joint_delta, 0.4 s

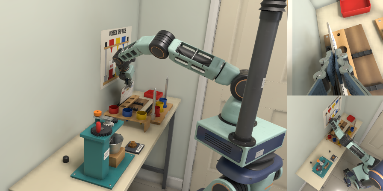R joints -36 68 -43 60 0 43 -101, 775 31 138, 43 -51 -74, -82 -57 -8, 3. Torso joints 365. Camera -479 879 621, 74 -57 -34, -59 -81 7

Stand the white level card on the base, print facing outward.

R437411467746487381471497
